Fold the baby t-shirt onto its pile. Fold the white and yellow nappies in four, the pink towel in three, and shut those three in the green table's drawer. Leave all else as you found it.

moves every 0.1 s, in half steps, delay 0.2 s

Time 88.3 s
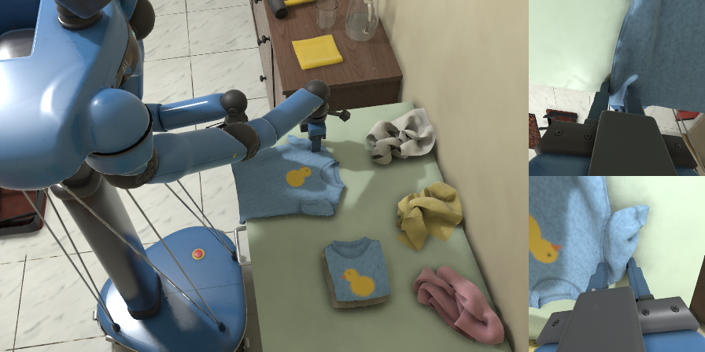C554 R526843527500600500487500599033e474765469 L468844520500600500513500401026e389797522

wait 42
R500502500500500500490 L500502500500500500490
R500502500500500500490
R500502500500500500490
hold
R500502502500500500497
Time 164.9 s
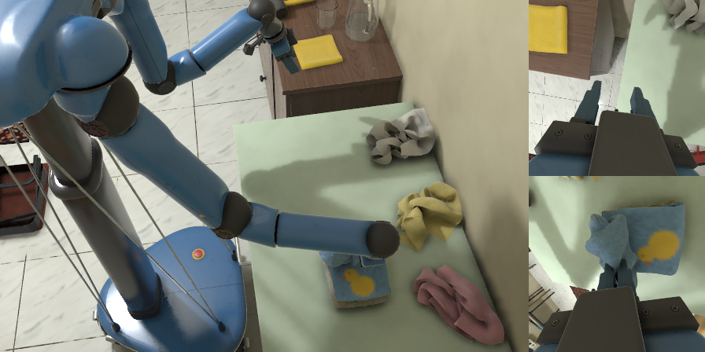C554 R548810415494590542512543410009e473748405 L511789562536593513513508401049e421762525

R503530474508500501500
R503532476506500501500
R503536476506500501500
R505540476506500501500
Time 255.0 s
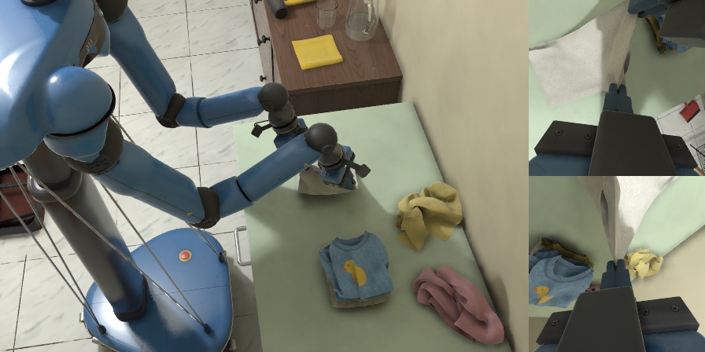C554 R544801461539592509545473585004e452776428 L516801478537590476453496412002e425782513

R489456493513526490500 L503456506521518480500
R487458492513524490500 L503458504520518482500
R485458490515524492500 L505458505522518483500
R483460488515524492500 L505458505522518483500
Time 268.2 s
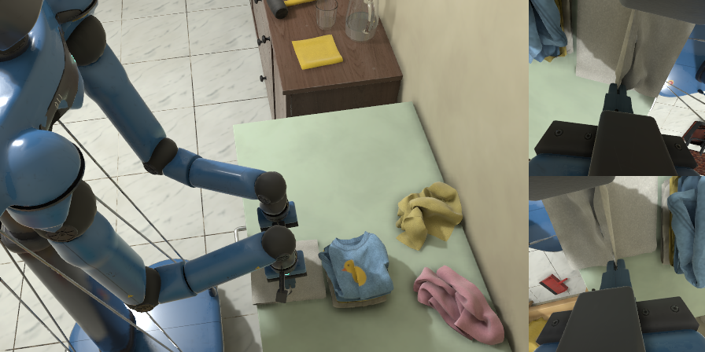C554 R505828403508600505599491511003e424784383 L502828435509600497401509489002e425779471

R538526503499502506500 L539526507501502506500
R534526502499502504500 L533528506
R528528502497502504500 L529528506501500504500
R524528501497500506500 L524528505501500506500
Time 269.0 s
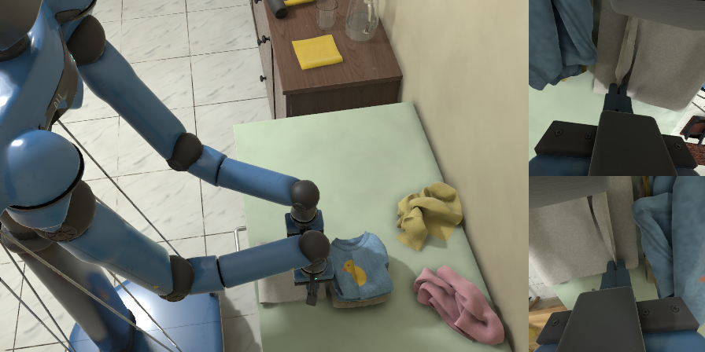C554 R518840404500600502600500509003e440779386 L515840437501600498400501490002e441770467

R510502499500500500513 L510502503500500500516
R508500499 L508502503
R508500501500500500518 L508502501500500500518
L506500499
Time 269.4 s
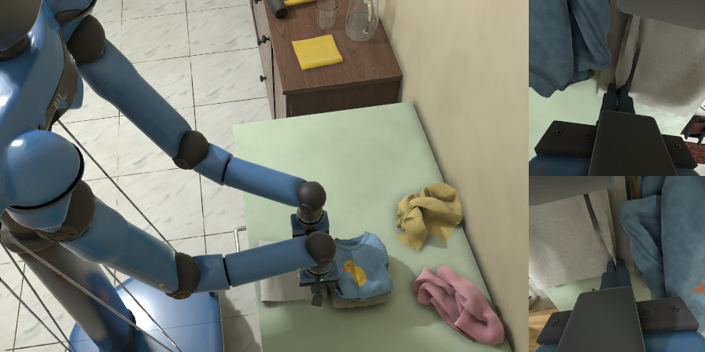C554 R521841404500600502600500510013e443778386 L517841437500600498400500490006e444768467

R502500500 L504500499
hold
hold
hold
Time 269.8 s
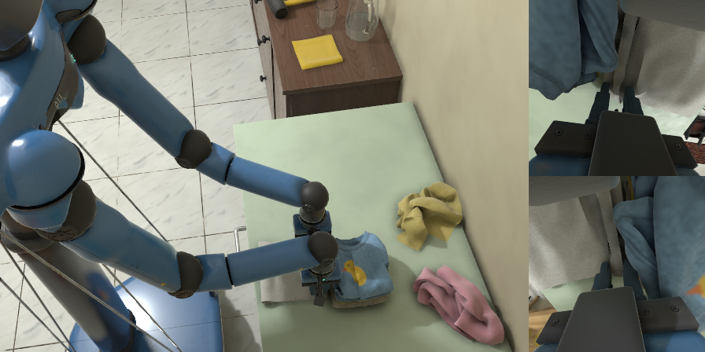C554 R522841405500600502600500510021e444778387 L519841437500600498400500490024e445767466

hold
R500478500500500498500 L498478502500500498500
R500458500501500496500 L498458502501500496500
R500456502501500496500 L498456500501500494500
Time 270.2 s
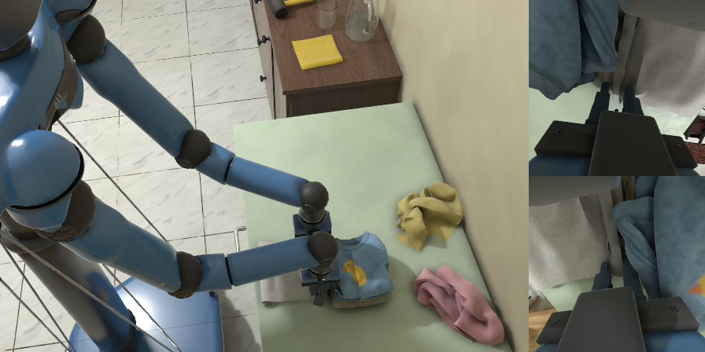C554 R522839405500600502600500510021e443778387 L519839437501600498400500490024e444768467

R498466502501500494497 L498466500501500494495
R492482499501500492500 L492482499501500492500
R486496498502500488489 L484494496501500490486
R476500497502500484500 L476500495502500486500
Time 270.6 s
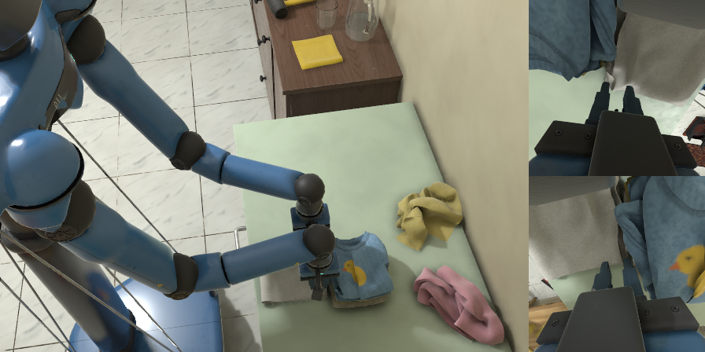C554 R521832405504600502599496509021e442779386 L518832438505600498401505490024e442770467

R470498498502500482492 L470500496502500482491
R468498498504500484500 L466498496502500482500
R472498496504500486500 L472498496500500486500
R486500498 L484500498501500492500
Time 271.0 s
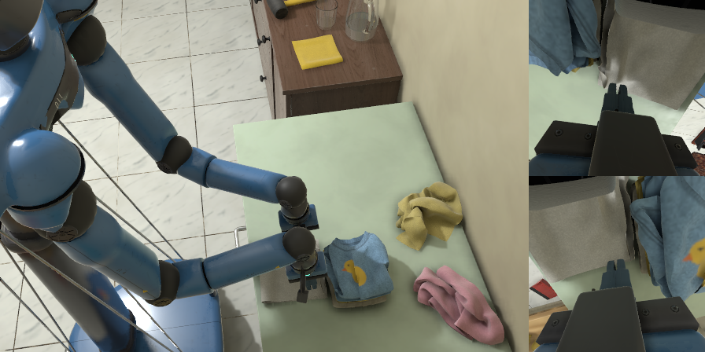C554 R515832404517598505598483509003e428783384 L512832436518598500402518490004e429777470

hold
R502502500
hold
L500500500
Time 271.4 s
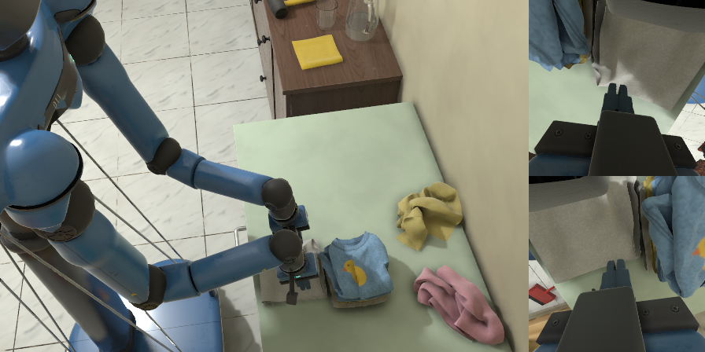C554 R513832404520598505597479509003e424784383 L510832436521598501403521490004e425779471

hold
hold
R498500500
R498500500 L500500498
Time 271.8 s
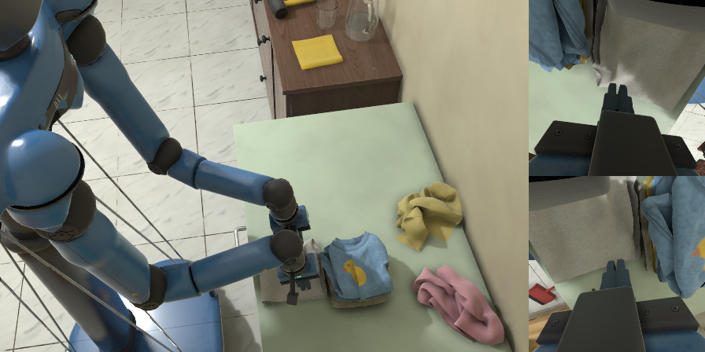C554 R513832404520598505597479509003e424784383 L510832436521598501403521490004e425778471

hold
hold
hold
R504514501500500502500 L502514502500500502500
R508528501499500504500 L508528503499500504500
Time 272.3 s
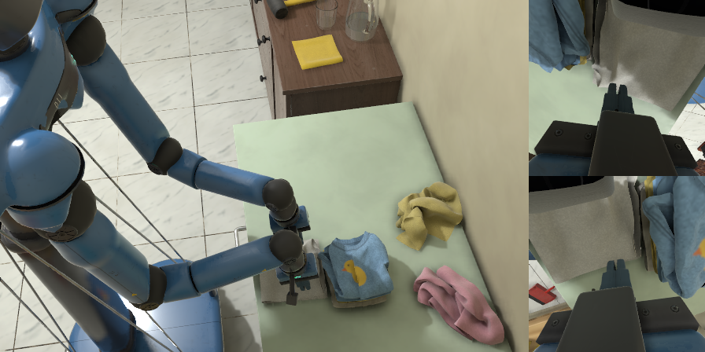C554 R513832404520598505597479509003e424784383 L510832436521598501403521490004e425778470

R512532500499500504500 L514532504497500506500
R518530500499500504500 L518530502
R528524504 L526524503500500502500
R538514505 L536514505
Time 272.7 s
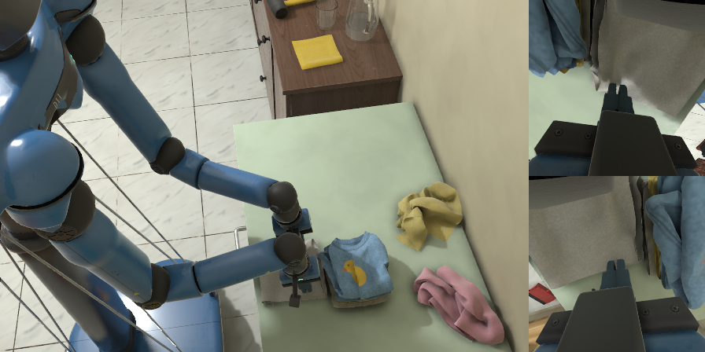C554 R515838404517598505598482509003e428783383 L512838437518598499402518490004e429777470

R536506505 L535506507
R528502504 L527502506
R518500502 L520500503
R512500502 L512500502
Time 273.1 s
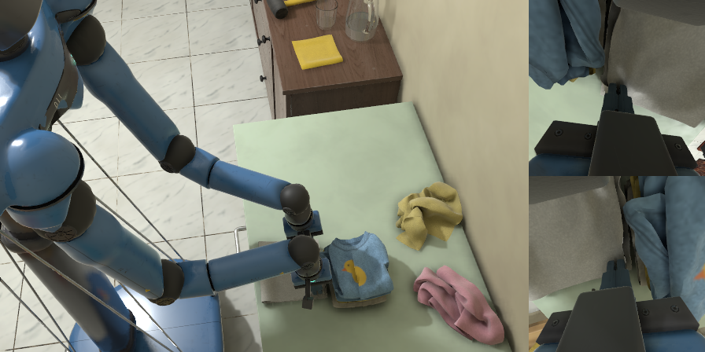C554 R522841405517598505598483509003e435781385 L519841438517598500402517490004e436773468

R504504501 L504504501
R502506500 L500508500
R500508500 L500510500
R500506500
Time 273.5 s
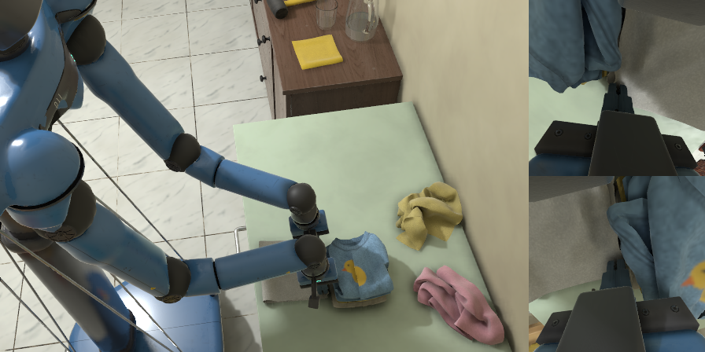C554 R525841405517598505598483509003e437780385 L521841438517598500402517490004e438772468

R498496500 L498496500
R498484502 L498484500
R496472501 L496472499
R494462499 L494462499
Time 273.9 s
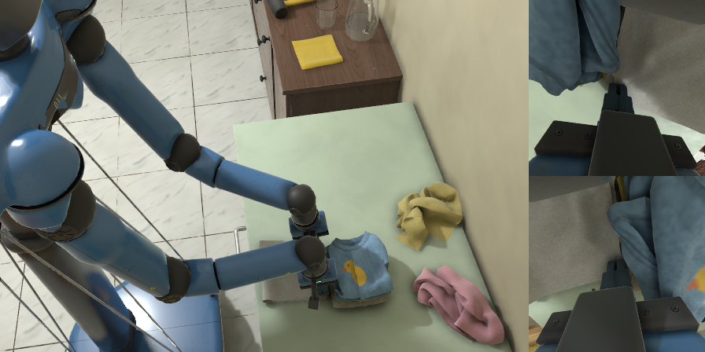C554 R525842405517598505598483509003e437780385 L521842438518598500402517490004e438772468

R490456499500500498500 L490456499500500498500
R484452498501500496500 L486450498501500496500
R478446497501500494500 L478444497501500494500
R476440497501500494500 L474442497501500494500
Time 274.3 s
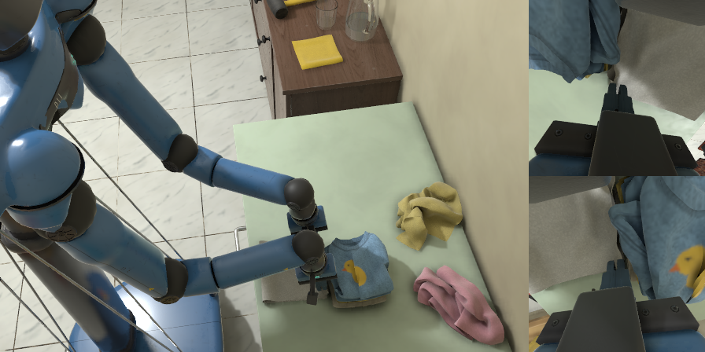C554 R523833405518598505598481509003e434781385 L520833438519598499402519490004e434774469

R476444497501500494500 L476446497501500494500
R480454497501500494500 L480454497501498494500
R488476498 L488476498
hold
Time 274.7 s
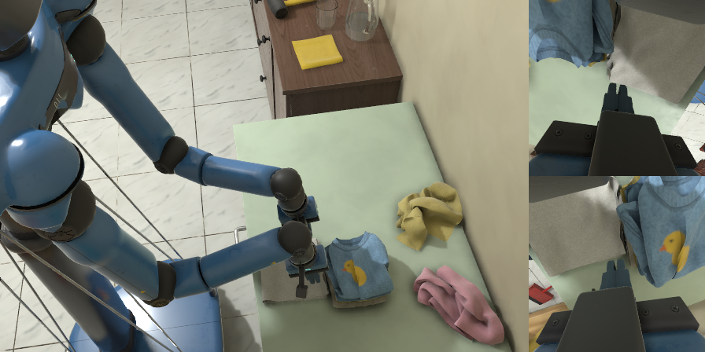C554 R518822404522597506597477509003e429783384 L515822437523597500403523490004e429777470

hold
hold
L500498500
R500498500
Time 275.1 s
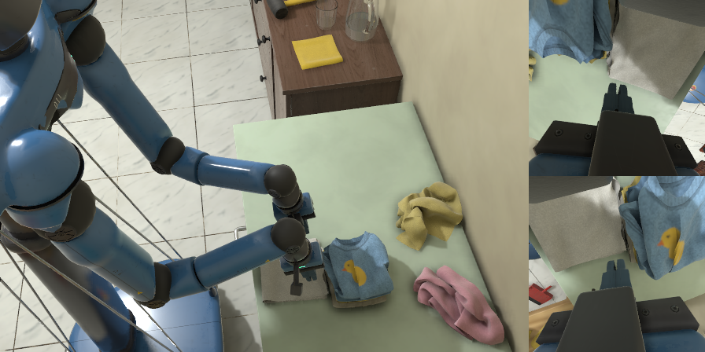C554 R517819404524597506597476509003e428783384 L514819437524597500404524490004e428777470

R502498500
R502500500
hold
hold
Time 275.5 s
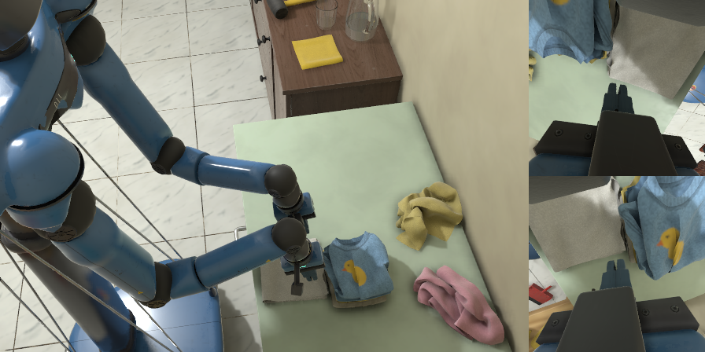C554 R517819404524597506597476509003e428783384 L513819437524597500404524490004e428777470

hold
R510486501502514498506 L491486523499498496505
R524472503506528497511 L483474550497494492510
R532462504509532495500 L477468566495490489500
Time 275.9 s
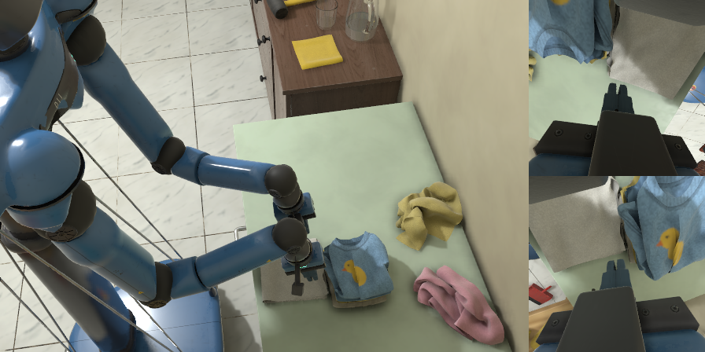C554 R517819404524597506597476509003e428783384 L514819437524597500404524490004e428777470

R532460504509532495516 L477464570496490487516
R536458505509532495500 L474462573496490487500
R538458503509530495506 L474462573496490487506
R538458503509530495500 L476462574495490489500
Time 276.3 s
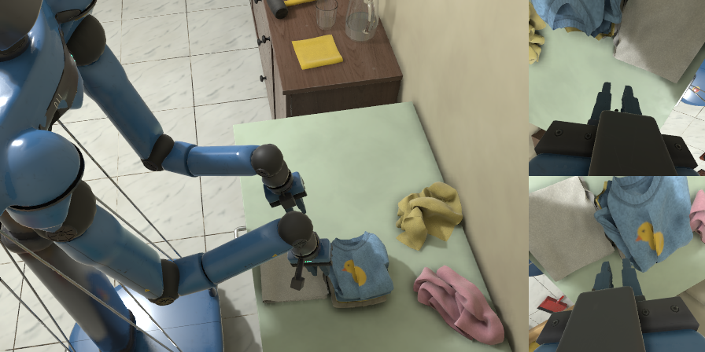C554 R524812405528596506595473485019e433782385 L509812450532595499407531483021e419781476

R536460503509530495505 L476462572495492489505
R532462504511530495500 L477464570495492489500
R530464504511532493504 L477468566495490489504
R528468504511532495500 L481472556495490491500
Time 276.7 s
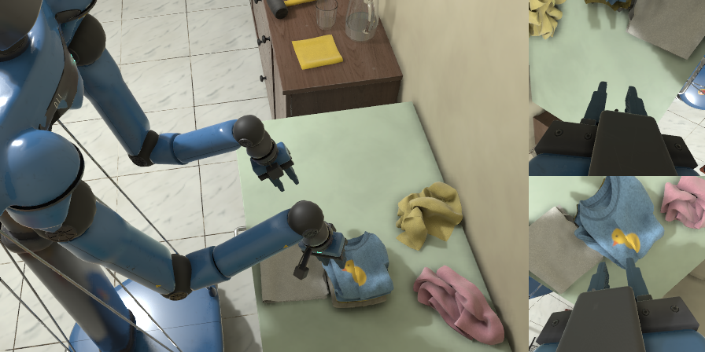C554 R533802406533594505587472459030e442778387 L503803468542591497412540475032e407784483

R524474503510528497500 L484476544495492491500
R514484500506516499500 L492484527
L497496508500498500500
hold
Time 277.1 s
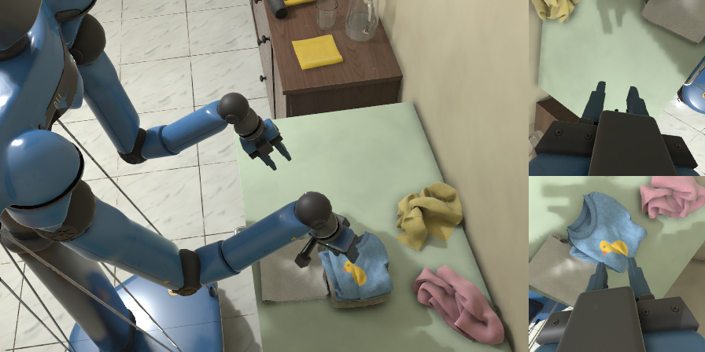C554 R538796406537593505576473440034e446776388 L500797478548588497416544468036e402785485

R500500500500500498500 L500500498
hold
hold
hold
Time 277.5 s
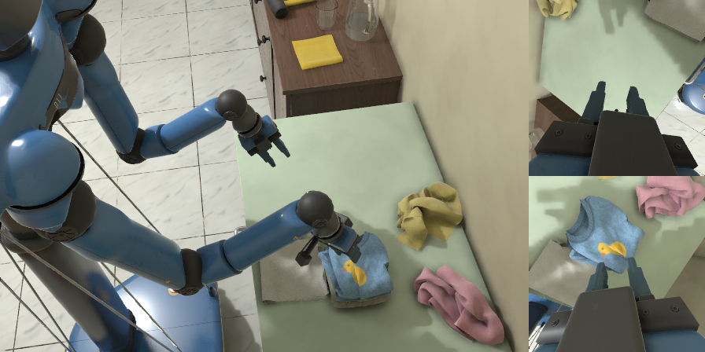C554 R538795406537593505574473438034e446776388 L499797479548588497417544467036e402785485

B504503500
B510509500
R502500502 B517516500
B522522500
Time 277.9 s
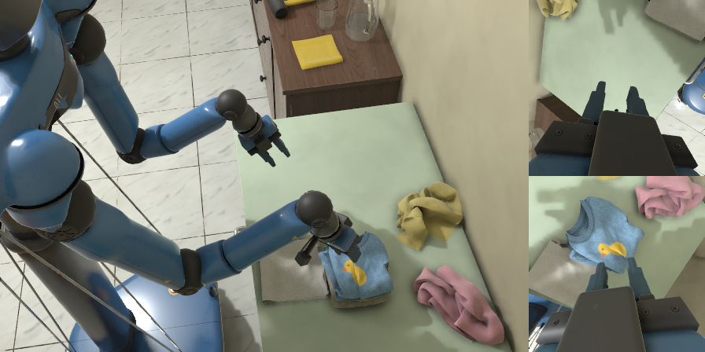C554 R539795407538592505574473438034e448776390 L500796480548588497417544467036e404785487

B528527500
B531530501
B533531501
B532530500
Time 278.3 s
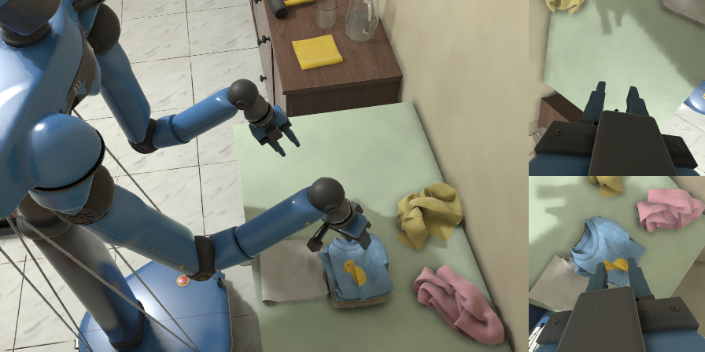C554 R548795419538593505574473438034e458776402 L509797492548588497417544467036e414785500

B531529500
B528527500
B524523500
B519518500
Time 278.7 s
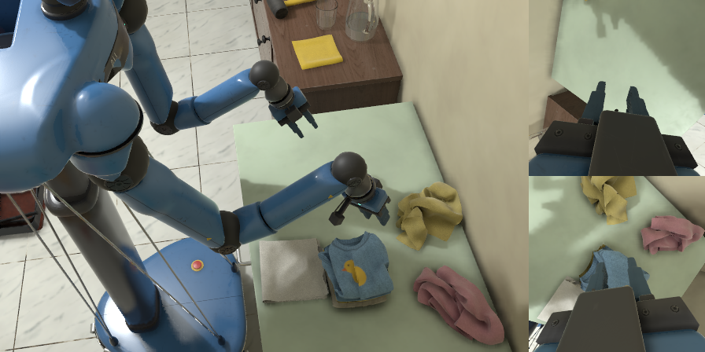C554 R560795433537593505574473439034e467776414 L520797505547588497417544467036e423785511

B512512500
B505505500
hold
hold
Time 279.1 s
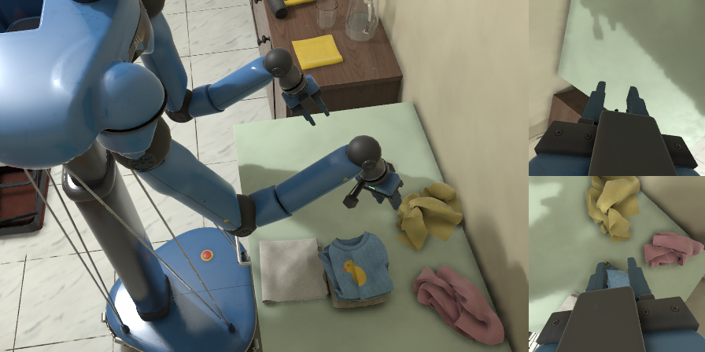C554 R568796443537593504574473439034e475776423 L528797516547588497416544467036e431785521

hold
hold
hold
hold
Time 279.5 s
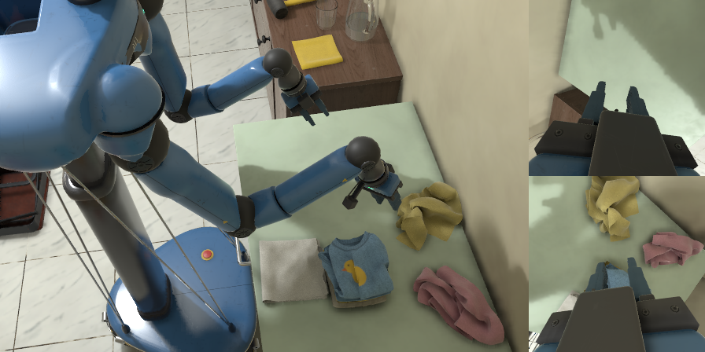C554 R566795441538593505574473438034e475776423 L527796514548588497417544467036e431785520

hold
hold
hold
hold
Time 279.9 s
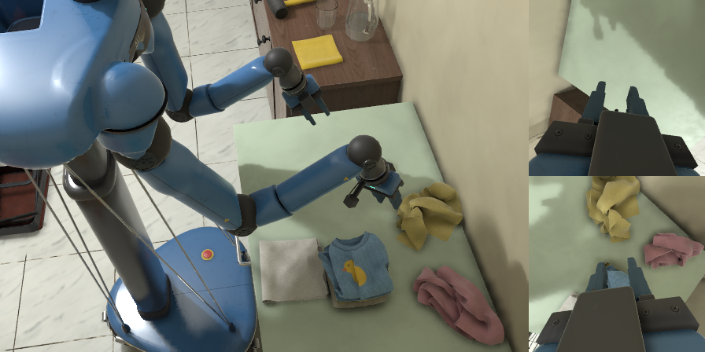C554 R567795442537593505574473439034e475776423 L528797515547588497417544467036e431785520

hold
hold
hold
hold
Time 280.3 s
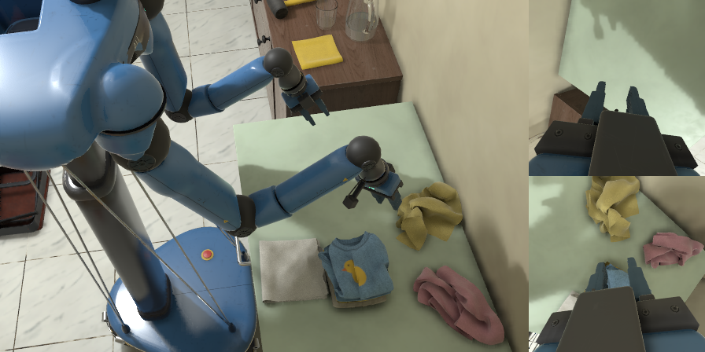C554 R567795442538593505574473439034e475776423 L528797515548588497417544467036e431785520

R498506500e500508500 L498506500e500508500
R500522500e500524500 L500522500e500524500
R500538500e500538500 L500538500e500538500
R500546500e498544500 L500546500e498542500
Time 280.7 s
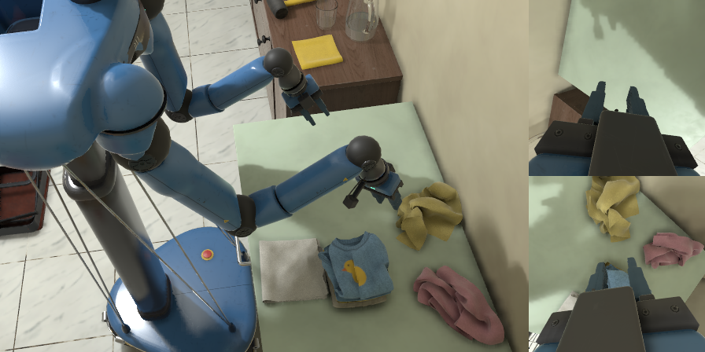C554 R567796442538593505574473439034e475777423 L528797515548588497417544467036e431786520

R500544500e498542500 L500544500e498542500
R500534500e502540500 L500534500e504540501
R500518500e502524500 L500518500e504526501
hold
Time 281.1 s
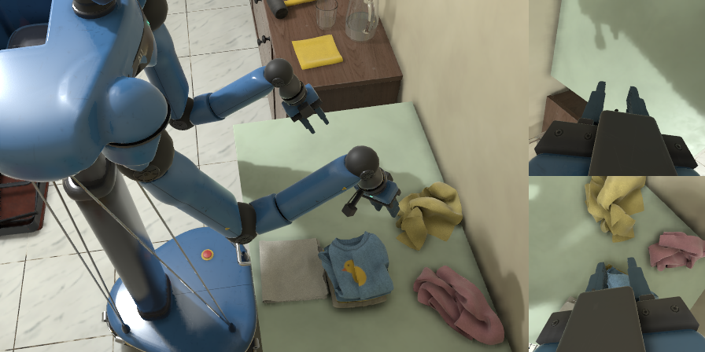C554 R567805442538593505574473439034e475786423 L528807515547588497417544467036e430794520

hold
hold
hold
R502504500
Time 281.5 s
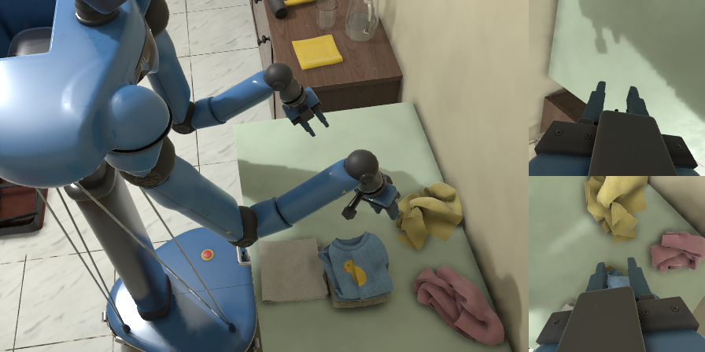C554 R567808442538593505574473439034e475789423 L528809515548588497417544467036e431798520

R518518502501502508500
R534534504500506514500
R544542506500508518500
R546546506499506520500
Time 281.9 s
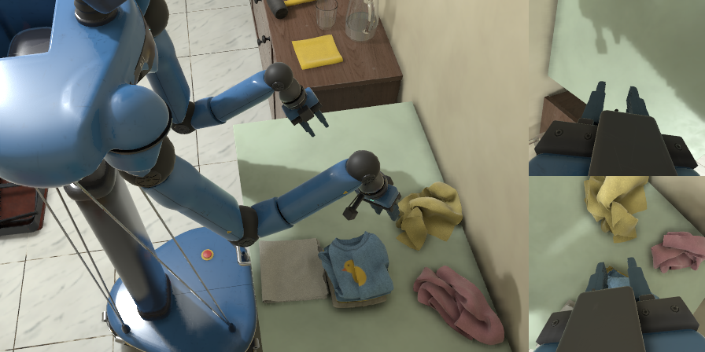C554 R570810442534594505574476437034e480786424 L528809515548588497417544467036e431798520

R540546505500506518500
R532546504500506518500
R522546503498504518500
R512544502498502516500
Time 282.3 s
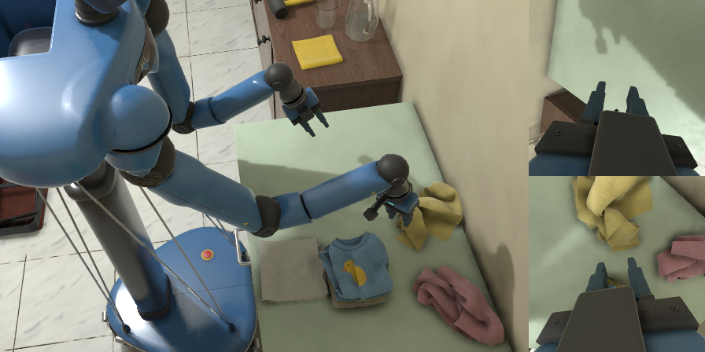C554 R578820443522598503574486434034e489780425 L528809515548588497417544467036e431798520

R506544501498500516500
R506544501498500516500
R506538501498502514500
R504530501499502510500
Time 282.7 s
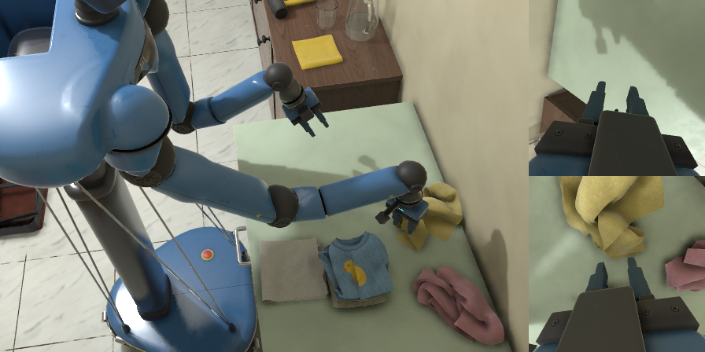C554 R582831444506600501574496433034e501770427 L528809515548588497417544467036e431798520

R500516500
R498504500500500502500
R498500500
hold
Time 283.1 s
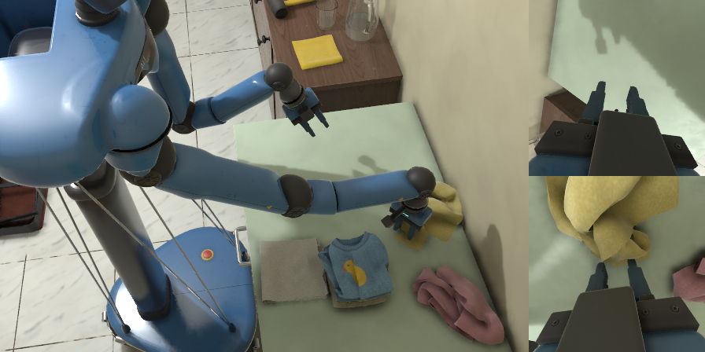C554 R583837444500600500574500432034e505765428 L528809515548588497417544467036e431798520

hold
R495504495
R489510489
R488514486
